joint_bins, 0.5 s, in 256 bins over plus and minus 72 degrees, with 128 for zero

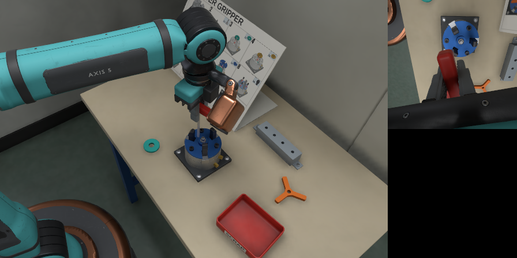R joints 4 -9 99 0 89 62, 567 -39 228, 1 0 -100, 92 40 1, 17. Camera 324 -507 840, 27 55 -79, 90 -44 0

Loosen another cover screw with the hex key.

127 126 134 127 124 226 1
